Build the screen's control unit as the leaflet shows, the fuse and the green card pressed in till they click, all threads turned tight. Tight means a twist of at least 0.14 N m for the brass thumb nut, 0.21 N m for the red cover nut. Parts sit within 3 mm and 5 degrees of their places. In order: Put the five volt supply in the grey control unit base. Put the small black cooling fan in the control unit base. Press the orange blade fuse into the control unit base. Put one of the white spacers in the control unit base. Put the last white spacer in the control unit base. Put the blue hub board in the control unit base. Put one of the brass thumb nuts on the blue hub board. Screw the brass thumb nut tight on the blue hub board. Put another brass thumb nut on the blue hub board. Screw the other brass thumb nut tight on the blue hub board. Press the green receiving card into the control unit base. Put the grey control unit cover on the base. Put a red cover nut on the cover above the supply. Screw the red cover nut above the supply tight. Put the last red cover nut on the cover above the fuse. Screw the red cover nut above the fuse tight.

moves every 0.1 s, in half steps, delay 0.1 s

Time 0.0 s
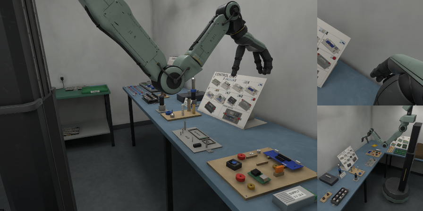C515 R595527473500600500597500524115t519487648i527625649m505626650r484626645e507525434

hold
Rm500498500
Ri497500500m500477498r500488501
Ri495500500m501448482r500451492
Ri493500499m502435455r502430465
Rm502453450r503440438
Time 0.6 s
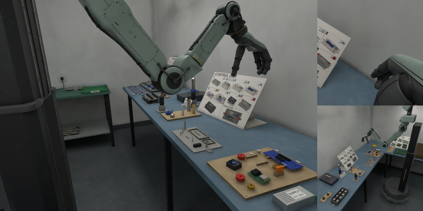C515 R595527472500600500597500524099t519487648i524624649m506586640r483593643e507525434

Rm502479464r504472444
Rm501495485r501494469
Rm500498492
Ri500501500m500500494
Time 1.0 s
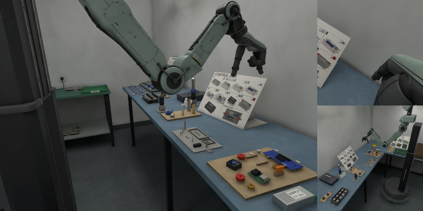C515 R595527472500600500597500524080t520487647i520621650m508552594r487548581e507525434

R500508487498494501500t500503501i500497500
R498522469496484499500t500507501i500494500
R496536446495474498500t500510501i500491500
R496548427492464496500t500511500i500490500
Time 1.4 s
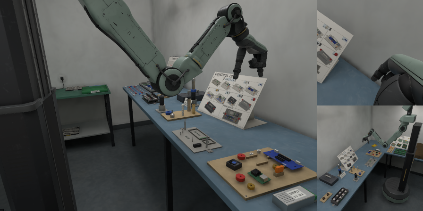C515 R595531466501600497594500535070t520494649i520614650m508552590r486548580e505528429

R497556417492460494500t500510500i500490500
R497558412492458494500t500510500i500489500
R495560411492456494500t500511500i500490500
R495560411492456494500t500512500i500495500
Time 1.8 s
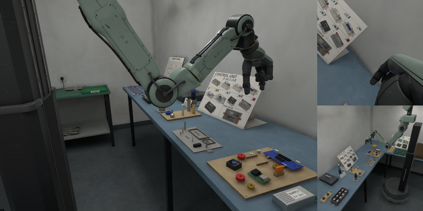C515 R594544447507599492578500563051t520507649i520601650m508552590r486548580e499533417

R495560411491458493500t499500500
R494560409493458492500t500508500i500489499m500500498r500500498
R494560409493456492500t499500500i500498500m501500500r500500499
R495560411493456492500t500504500m500500501
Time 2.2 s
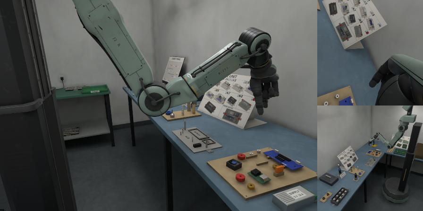C515 R593555429515598490557500582041t519513649i520593650m508553589r486548579e495536410

R495560411494456489500m500500501r500500501
R495558411496458489500
R494560409497458491500
R495560406497456491500i499501500
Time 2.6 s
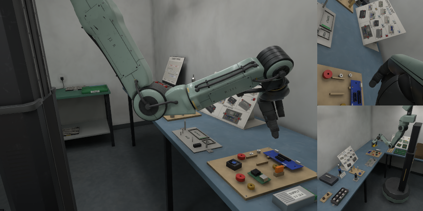C515 R592570407527596495522499598041t519515649i520597650m508553590r486548580e494536399

R496558408496456489500
R494558409498456488500
R495556413499460490500
R496550421499464492500
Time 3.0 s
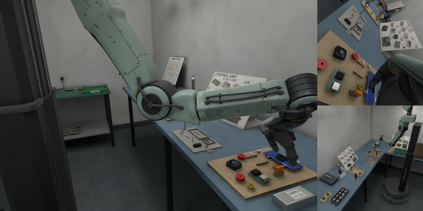C515 R592583388536593505489499599041t519515649i519597650m508553590r486548580e500531388

R497542431499468492500
R498534444500474494500
R499524460499482496500
R500512481
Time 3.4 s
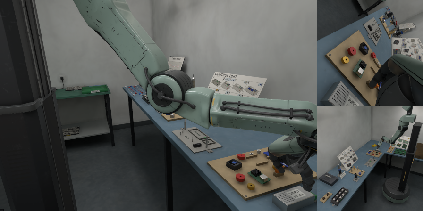C515 R591590377539591513471499596041t519515649i519597650m508553590r486548580e506524381

hold
R499500503498500501500
hold
R503506501
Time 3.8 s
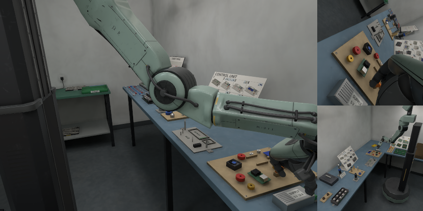C515 R591591375539591513469500595041t519515649i519597650m508553590r486548580e508523379

R505524502
R508538504
R510542503
R510538503500498500500
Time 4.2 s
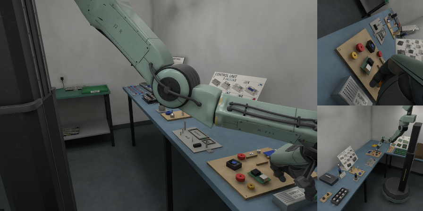C515 R593597376538591513469500595041t519515649i519597650m508553590r486548580e510521378

R507532502
R503524501
R501512502
hold
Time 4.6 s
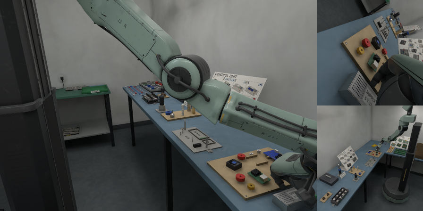C515 R594604376538591513468500595041t519515649i519597650m508553590r486548580e516515376

hold
hold
Rt500503500i500497500
Rt500505500i500495500
hold
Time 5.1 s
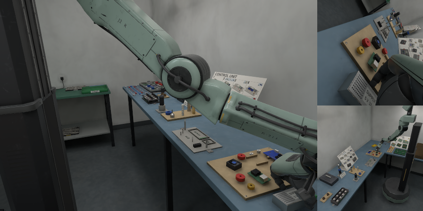C515 R594604376538591513468500595040t519515649i519597650m508553590r486548580e516515376

Rt500504500i500495500
Rt500504500i500495500
Rt500504500i500495500
Rt500499500i500494500
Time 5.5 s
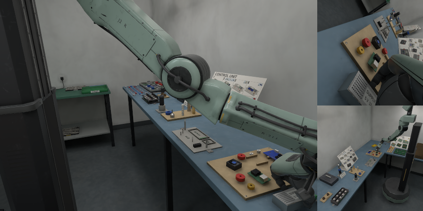C515 R594604376538591513468500595032t519521649i519590650m508552590r486548580e516515376

R500500500i500494500
Ri500494500
Rt500504499i500497499
Rt501514498i502488497m500500498r500500498
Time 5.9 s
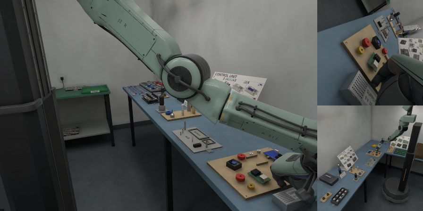C515 R594604376538591513468500595030t519519649i520585650m508552590r486548580e516515376

Rt502524496i503480495m500500496r500500496
Rt502527494i504476493
Rm500500496r500500496
Rt502526494i504475493m500500496r500500497
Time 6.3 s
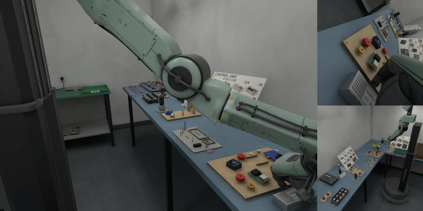C515 R594604376538591513468500595026t520523649i520584650m508552586r486548576e516515376

Rm500500496r500500497
Rm500500496r500501497
R500494500
R500478500m500500496r500501497
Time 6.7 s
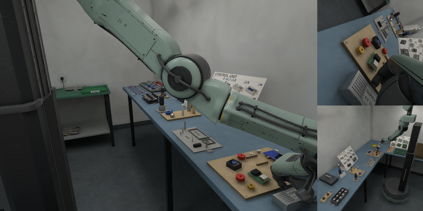C515 R594604376538591513468500595026t520523649i520584650m508553581r486549573e516514376

R501462502
R498450505500502500500m500501497r500501497
R494452515500506500500
R489464529500512500500
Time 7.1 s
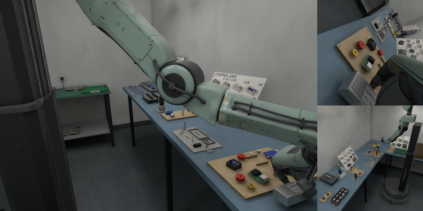C515 R594597377538592513469500595026t520523649i520584650m508553577r486550569e512519378

R483474544500514500500m500501499r500501499
R481476549500516500500
R481478555500520500500
R477484567502524499500
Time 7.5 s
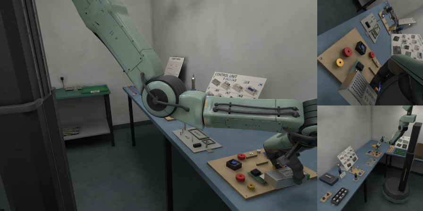C515 R590589386539592507481501598027t520523649i520584650m508554576r486551568e498532388

R472488577502526499500
R467488588501530497500
R462488598501534497500
R461490602500536500500
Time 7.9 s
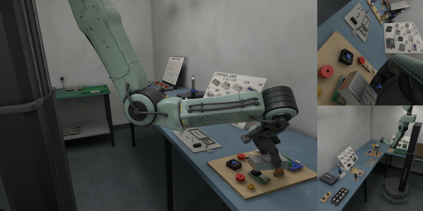C515 R585587401540592500499501600027t520523649i520584650m508554576r486551568e485539397

R462490604500536500500
R463490602502536499500
R463490602502536499500
R464490597501534497500
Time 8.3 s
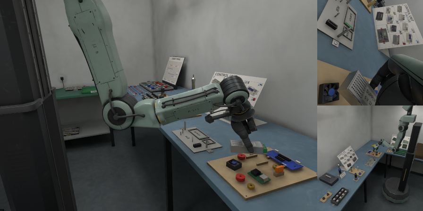C515 R577585423538592488527501596027t520523649i520584650m508554576r486551568e467545407

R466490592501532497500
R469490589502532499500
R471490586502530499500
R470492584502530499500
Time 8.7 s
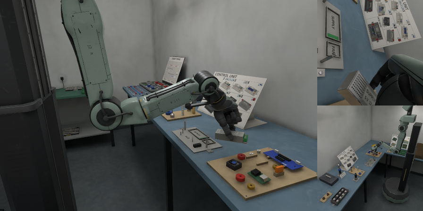C515 R569583443534591478551501586027t520523649i520584650m508554576r486551568e456546410

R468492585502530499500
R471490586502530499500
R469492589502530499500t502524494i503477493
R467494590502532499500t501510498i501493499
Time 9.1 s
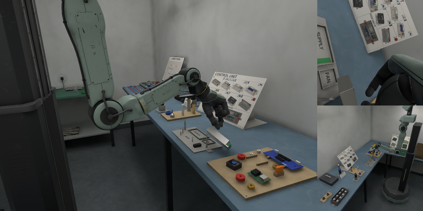C515 R562581462529591471570501572000t521544644i523563644m508554576r486551568e455546412

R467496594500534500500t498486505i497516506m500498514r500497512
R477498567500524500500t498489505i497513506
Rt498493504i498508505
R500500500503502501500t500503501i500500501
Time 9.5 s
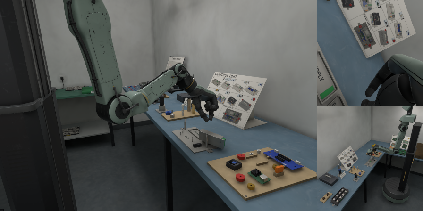C515 R555580480523591465584500554005t520538648i521572649m508552586r487548577e461545420

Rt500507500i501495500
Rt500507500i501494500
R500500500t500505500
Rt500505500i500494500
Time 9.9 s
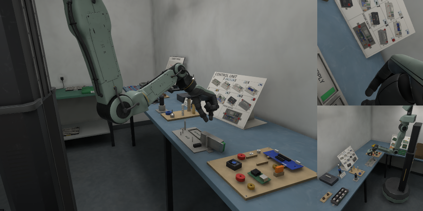C515 R555580480522591466585500553000t519542649i522570651m508552590r486548580e461545420

R501502496503500501500t500498500i499504500
R507504483513498508500t500493500i499508499
R510508469526496514500t500489500i499512499
R514510459534496518500t500488500i499512500
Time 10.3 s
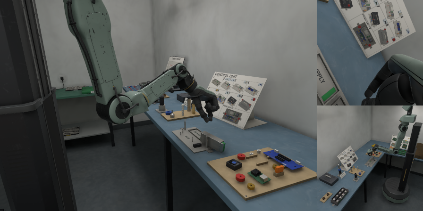C515 R556580479520593470584500554000t519542649i521569650m508552590r486548580e460545419

R516512454536496519500t500488500i498512500
R516514454537494521500t500490500i499510500
R516514454539494522500i499507500
R517516452539494522500
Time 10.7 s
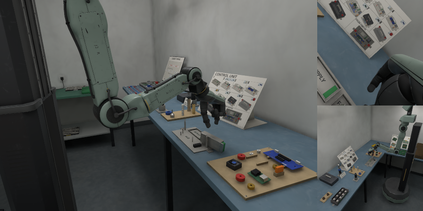C515 R559584470504600500582497557022t519527649i520585650m508552590r486548580e459546413

R517518450540494524500
R517518452541494526500t500499500
R519518451541492526500
R519520451539492527500
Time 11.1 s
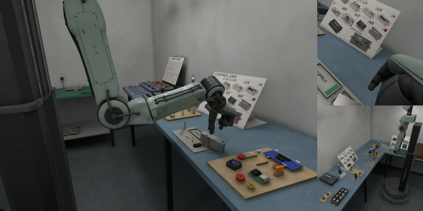C515 R562587460485594530580494560025t519525649i520587650m508552590r486548580e466545410

R518520454536492526500
R514516461531494521500
R510510473522496514500
R504504488
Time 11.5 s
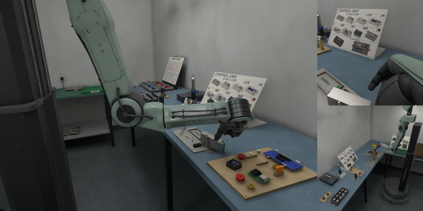C515 R564590452469581550578492562026t519525649i520587650m508552590r486548580e476543407

R501500497501500502500
hold
hold
R491512511
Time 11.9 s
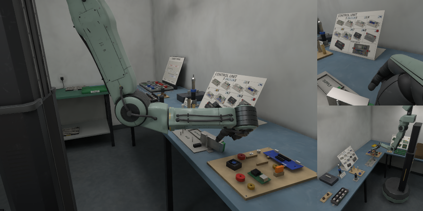C515 R565591451466577553578491562026t519525649i520587650m508552590r486548580e478542406

R483524523
R478528529
R480524528
R484522522
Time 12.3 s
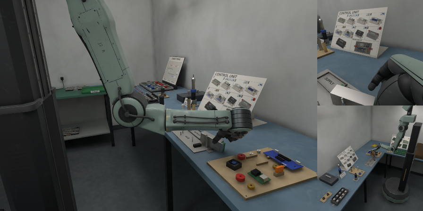C515 R562595455466578553578491563026t519525649i520587650m508552590r486548580e476543408

R487518517
R493510511
hold
R500498500
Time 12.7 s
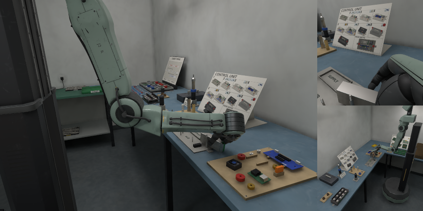C515 R559599459466578553578492563026t519525649i520587650m508552590r486548580e473544409

hold
Rt500502500i500498500
Rt500506500i500494500
hold
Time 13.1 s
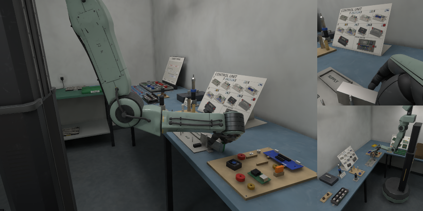C515 R559598459466578553578491562025t519525649i520587650m508552590r486548580e473544409

Rt500505500i500494500
Rt500504500i501494500
Rt500504500i501494500
Rt500504500i501494500
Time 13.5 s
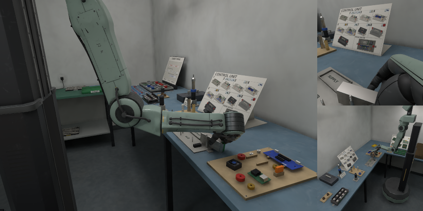C515 R559598459466578553578491562014t520532649i520579650m508552590r486548580e473544409

Rt500505500i500499500
Rt501510498i502489497m500500498r500500499
Rt502521493i504478492m500499496r500500496
Rt503529489i505469488
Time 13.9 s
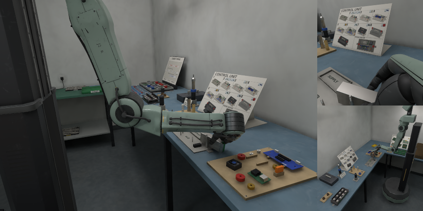C515 R559598459466578553578491562011t520535649i521578651m508552589r486548579e473544409

R500500500m500500496r500500496
Rt503529489i505470488m500500496r500500497
Rm500500496r500500497
Rm500500496r500501497
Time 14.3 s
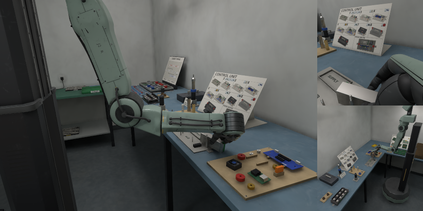C515 R559599459466578553578491562009t519536648i521576650m508552584r486548574e473544409

R500496500
R500482500t504529490m500500496r500501497
R500466500
R503452501497498499500m500501497r500501497
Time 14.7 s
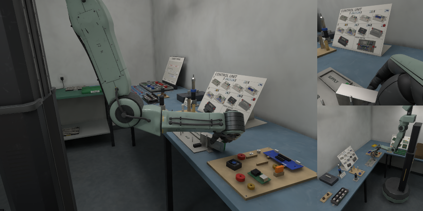C515 R559597459466578553578491562009t518536648i521576650m508552580r486549571e473544409

R503446503494494496500
R512450511481482483500
R521460518469472471500m500501499r500501499
R524474521464466464500
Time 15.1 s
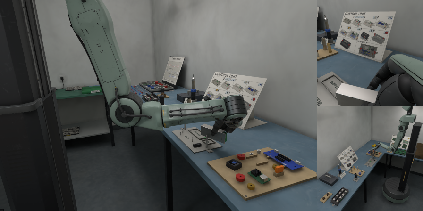C515 R560587459468583545573491568010t519536648i521576650m508553577r486550568e473544409

R524488521465464461500
R522494520469464458500
R521496518472466455500
R519500517477466453500
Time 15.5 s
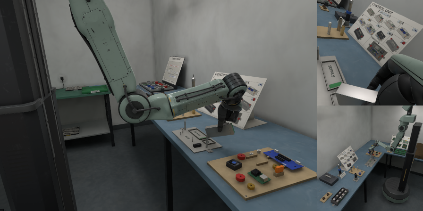C515 R566584463488598515550493586010t519536648i521576650m508554576r486551568e478542413

R519502517481464450500
R518504515482464449500
R517502513487464450500
R517504511493464448500
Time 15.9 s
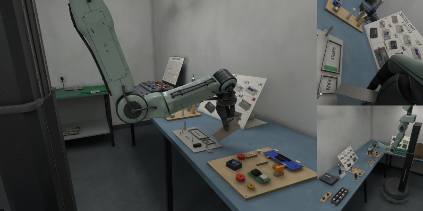C515 R572585466523597499523495597010t519536648i521576650m508554576r486551568e474543415

R518506511496466446500t506529489
R518506509498468450500
R517506507501468455500
R516508505505470458500
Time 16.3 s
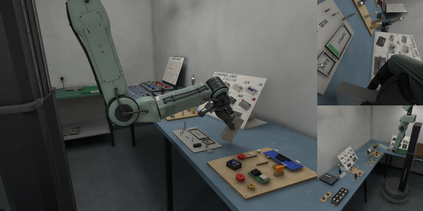C515 R578585469558581506495497600010t521536648i521576650m508554576r486551568e468545414

R516508503506474462500
R516510503507476464500
R511516502507480470500t502529490
R509520501505484479500
